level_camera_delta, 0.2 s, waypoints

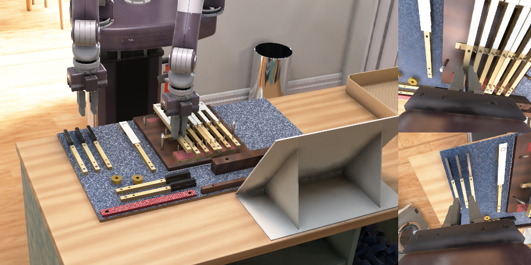R -243 908 1552, 0 100 0, 91 0 41, 21. L 4 985 1580, 0 100 0, 91 0 41, 11. Base. Camera 1919, 3 53 85, 100 -6 0

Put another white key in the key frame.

L500505500500500500489 B500500500
